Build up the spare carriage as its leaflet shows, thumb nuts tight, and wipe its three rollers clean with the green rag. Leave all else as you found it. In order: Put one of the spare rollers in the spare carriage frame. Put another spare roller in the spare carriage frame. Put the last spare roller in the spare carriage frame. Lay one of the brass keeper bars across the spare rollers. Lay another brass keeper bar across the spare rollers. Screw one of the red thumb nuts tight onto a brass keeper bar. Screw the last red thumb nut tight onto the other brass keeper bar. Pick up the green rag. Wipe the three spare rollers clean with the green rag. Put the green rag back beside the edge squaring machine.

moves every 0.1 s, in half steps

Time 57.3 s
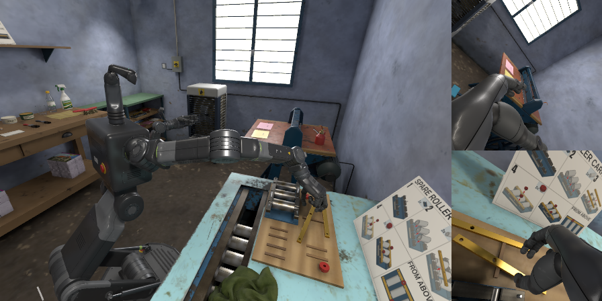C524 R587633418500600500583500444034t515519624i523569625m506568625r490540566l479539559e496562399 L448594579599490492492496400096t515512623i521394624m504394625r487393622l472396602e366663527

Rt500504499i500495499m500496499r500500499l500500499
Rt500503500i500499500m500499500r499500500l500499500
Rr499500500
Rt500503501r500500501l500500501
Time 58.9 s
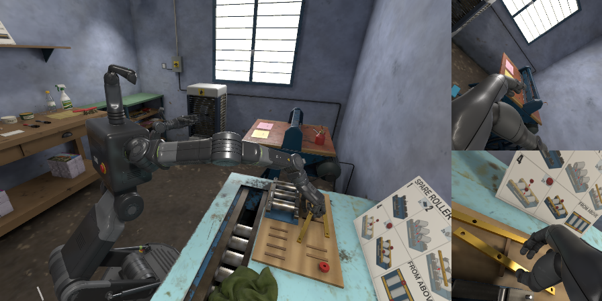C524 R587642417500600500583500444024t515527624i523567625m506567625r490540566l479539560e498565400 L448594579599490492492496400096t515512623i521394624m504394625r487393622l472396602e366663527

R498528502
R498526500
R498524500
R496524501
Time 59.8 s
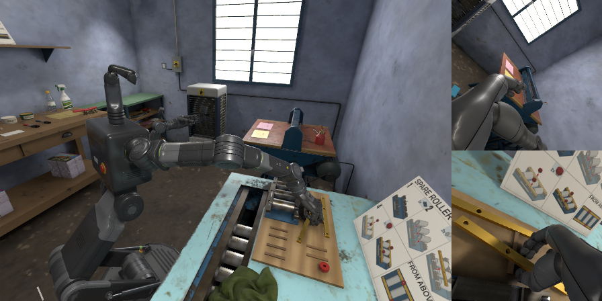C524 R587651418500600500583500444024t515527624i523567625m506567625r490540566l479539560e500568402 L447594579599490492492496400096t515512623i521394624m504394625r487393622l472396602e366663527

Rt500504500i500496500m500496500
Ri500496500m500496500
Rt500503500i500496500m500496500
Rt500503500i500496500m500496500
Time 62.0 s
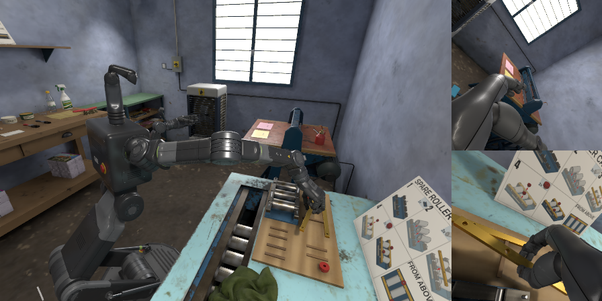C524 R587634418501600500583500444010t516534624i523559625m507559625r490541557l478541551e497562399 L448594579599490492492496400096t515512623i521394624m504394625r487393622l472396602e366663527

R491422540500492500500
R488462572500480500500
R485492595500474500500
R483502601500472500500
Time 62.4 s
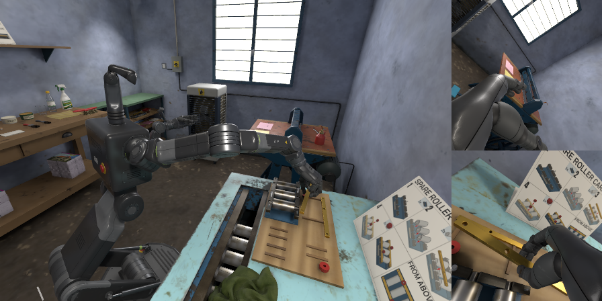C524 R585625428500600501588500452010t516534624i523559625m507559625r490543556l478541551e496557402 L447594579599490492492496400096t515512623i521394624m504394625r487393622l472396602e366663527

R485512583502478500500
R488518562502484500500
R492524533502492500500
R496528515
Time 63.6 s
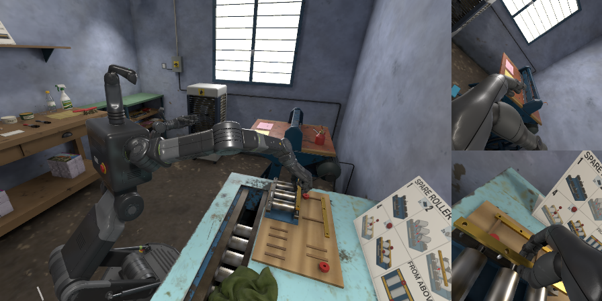C524 R583633445501600502594500466010t516534624i523559625m507559625r490543556l478541551e499559408 L448594579599490492492496400096t515512623i521394624m504394625r487393622l472396602e366663527

R496504499506498499500
R498504498
R498504500
R496504501
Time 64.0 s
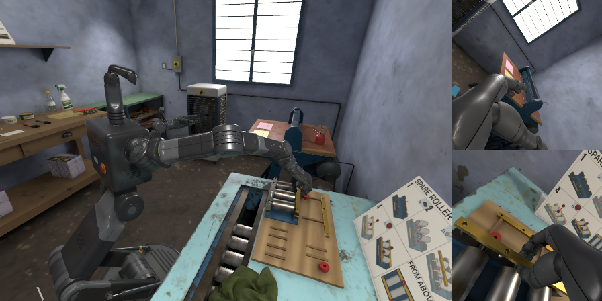C524 R583636445501600505594501467010t516534624i523559625m507559625r490543556l478541551e499560407 L448594579599490492492496400096t515512623i521394624m504394625r487393622l472396602e366663527

R496502501
R496504499
hold
hold
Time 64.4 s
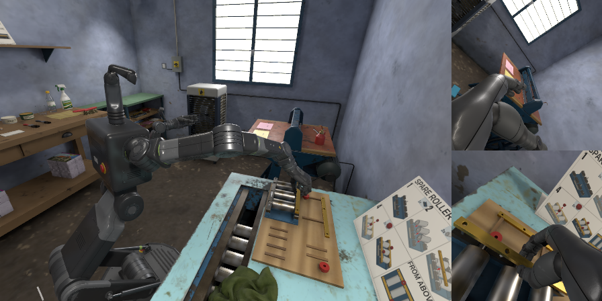C524 R583636445501600505594500467010t516534624i523559625m507559625r490543556l478541551e499560407 L447594579599490492492496400096t515512623i521394624m504394625r487393622l472396602e366663527

R498500500
hold
hold
R498502500
R498506500t502517494i499491496m498491496
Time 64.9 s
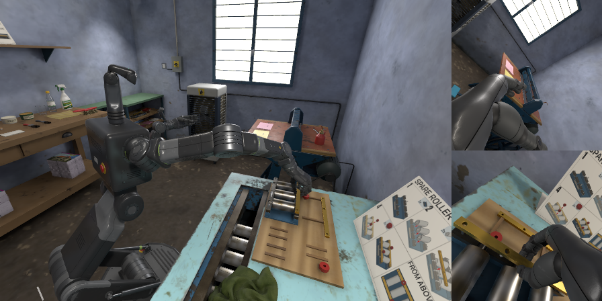C524 R583636445501600505594501467010t516534624i523559625m507559625r490543556l478541551e499560407 L447594579599490492492496400096t515512623i521394624m504394625r487393622l472396602e366663527

Rt501506498i500497499m499497499
Rt500499500i500501500m501500500
Rt500498500m501501500
Rt500498500i499501500m501501499
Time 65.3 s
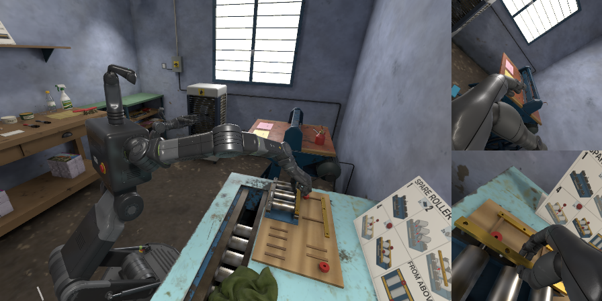C524 R583637445501600505594501467013t516533623i524562626m508562626r490543556l478541551e499561407 L447594579599490492492496400096t515512623i521394624m504394625r487393622l472396602e367663527

Rt500497500i499502499m500502499
Rt500495501i500503500m500503500
Rt500494501
Rt500494501
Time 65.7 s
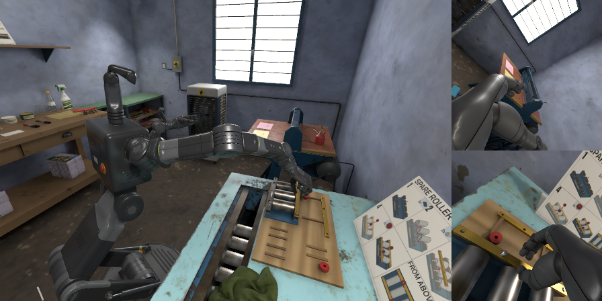C524 R583637445501600505594500467017t516532623i523564625m508564625r490543556l478541551e499561407 L447594579599490492492496400096t515512623i521394624m504394625r487393622l472396602e367663527

Rt500493501
hold
Rt500493502
Rt500492502
R496502501
R496486501t500492502
R496464501
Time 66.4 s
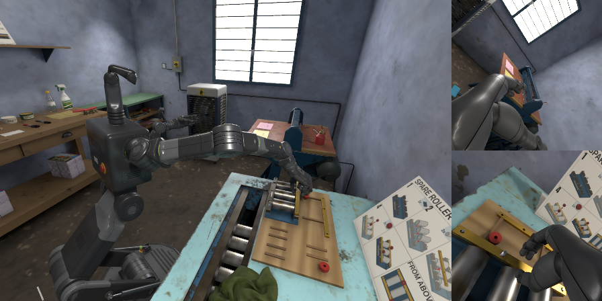C524 R583635445501600505594501467024t516525624i523564625m508564625r490543556l478541551e499560407 L448594579599490492492496400096t515512623i521394624m504394625r487393622l472396602e367663527

R496436501t500500501i500501500m500501500r500499502l500499502
R496422501t500504500m499501500r500499504l501497503
R496432501i500501500l500498505
R496450501r500499506
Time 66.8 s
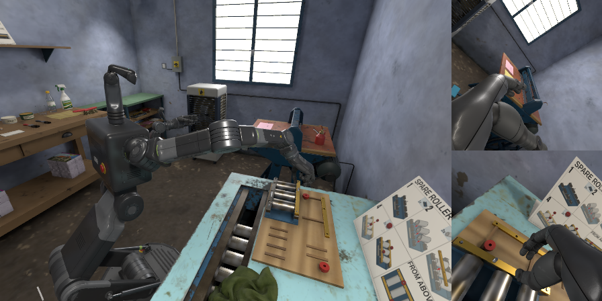C524 R583622445501600505594500467023t516527625i523565625m507565625r490542560l478539555e497556405 L447594579599490492492496400096t515512623i521394624m504394625r487393622l472396602e366663527

R498472500l500500502
Rt499501500r500499505l501500502
Rr500500502
Rr500500502l500500502
hold
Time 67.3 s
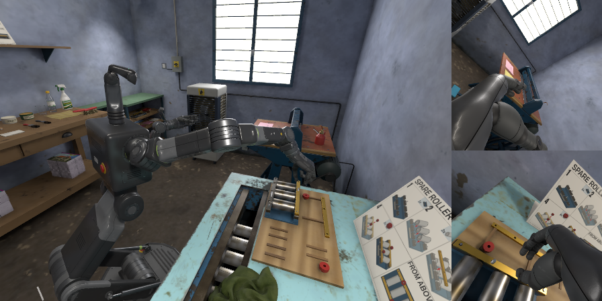C524 R583620445501600504594500467022t515528625i523565625m507565625r490541566l479539558e496555405 L448594579599490492492496400096t515512623i521394624m504394625r487393622l472396602e366663527

Rt500496501i500506502m499497498l500500501
Rt500483502i498519503m498485486
Rt500470500i495531500m499478467
Rt500466498i495532497m501483460
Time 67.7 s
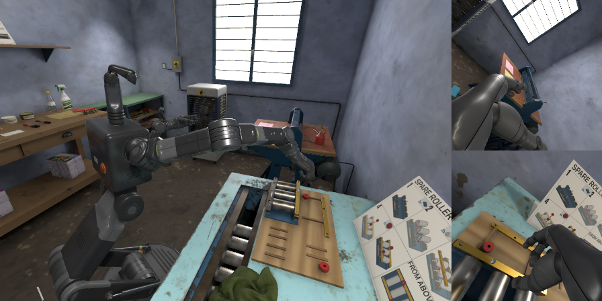C524 R583620445501600504594500467046t515506626i520590628m505545600r490541566l479539559e496555405 L448594579599490492492496400096t515512623i521394624m504394625r487393622l472396602e366663527

Rt500475496i494521495m501494469l500500501
Ri496510497m501499485
Rm500500495
Rt500499500m500501496
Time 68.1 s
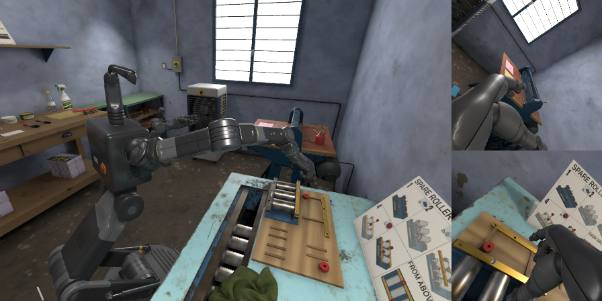C524 R583620445501600504594500467071t515488623i515606624m506542577r490541566l478539560e496555405 L448594579599490492492496400096t515512623i521394624m504394625r487393622l472396602e366663527

hold
R496496499
R494494489
R488492473498498500500
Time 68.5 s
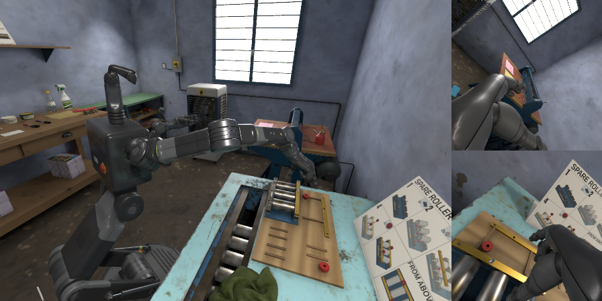C524 R582619444501600504594500467072t515488623i515606624m506544575r490541566l478539560e496555404 L448594579599490492492496400096t515512623i521394624m504394625r487393622l472396602e366663527

R482490456494496501500
R474488443492496501500e484518440
R469486436492494503500e480536424
R463488434492494503500e477550420
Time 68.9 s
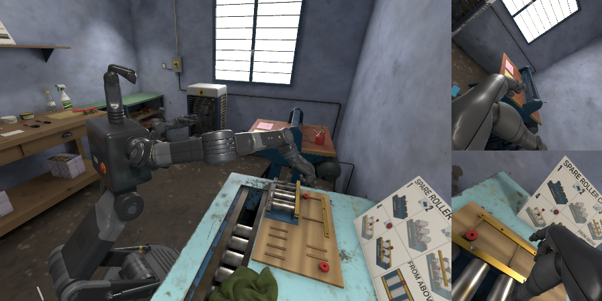C524 R577617431500600499595500470072t515488623i515606624m506544574r490541566l478539560e492559392 L447594579599490492491496400096t515512623i521394624m504394625r487393622l472396602e366663527

R459492439492492501500e475562423
R457494449492490499500e474576427
R456494461494488497500e476586439
R458492473495490495500
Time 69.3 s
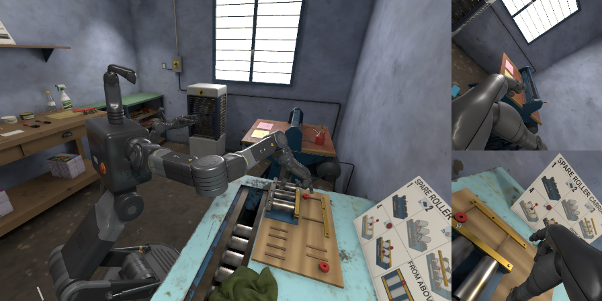C524 R569616421502600495597497477072t515488623i515606624m506544574r490541566l478539560e487574376 L447594579599490492491496400096t515512623i521394624m504394625r487393622l472396602e366663527

R462490487497490492500
R465488497499492490500
R468488504499494490500e492590497
R473486508499496490500e497576508
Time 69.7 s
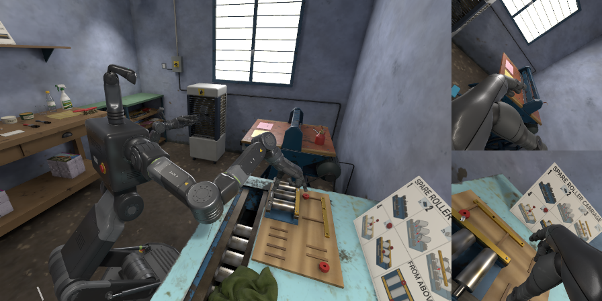C524 R562614421509599494598490483072t515488623i515606624m506544574r490541566l478539560e484594372 L447594579599490492492496400096t515512623i521394624m504394625r487393622l472396602e366663527

R477486511501496492500e497560510
R483488508501498494500e500544512
R489492506e501526510
hold
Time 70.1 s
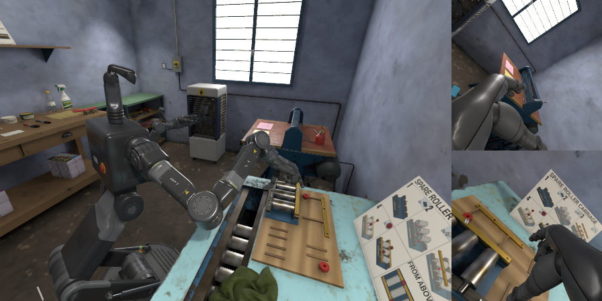C524 R559612422513599495598486484072t515488623i515606624m506544574r490541566l478539560e484604375 L447593579599490492492496400096t515512623i521394624m504394625r487393622l472396602e366663527

hold
hold
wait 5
B502501500
B511505500
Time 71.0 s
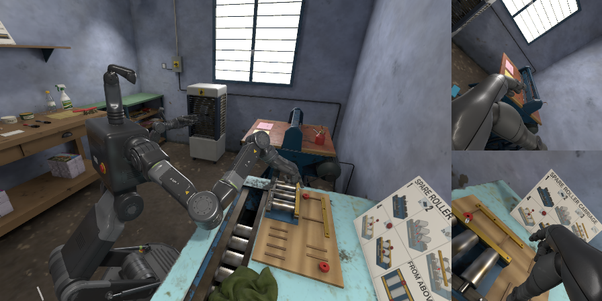C524 R559613422513599495598486484072t515488623i515606624m506544574r490541566l478539560e484604375 L447593579599490492492496400096t515512623i521394624m504394625r487393622l472396602e366663527

R501498504 B524511501
B538518501
B548523501
B552525501
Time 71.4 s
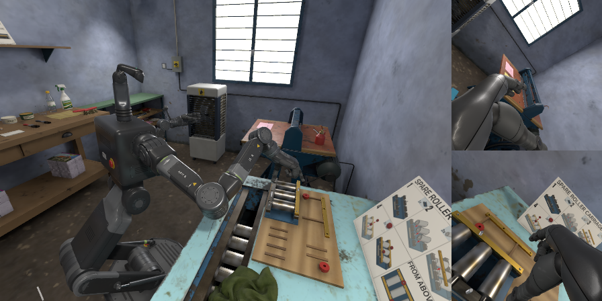C524 R565613437513599495598486484072t515488623i515606624m506544574r490541566l478539560e490603390 L453594594599490492492496400096t515512623i521394624m504394625r487393622l472396602e371663542

B552524501
B547522501
B538518500
B525512500
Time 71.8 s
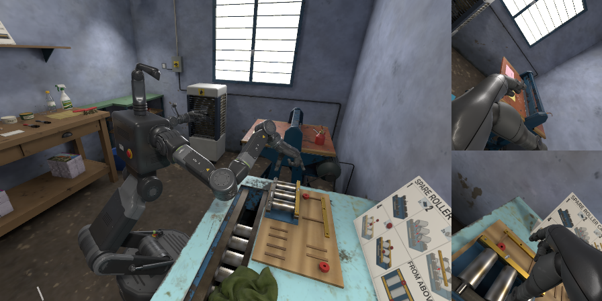C524 R573613459513599495598487484072t515488623i515606624m506544574r490541566l478539560e497604411 L460594616599490492492495400096t515512623i521394624m504394625r487393622l472396602e379663562

B511505500
R493496493
hold
hold
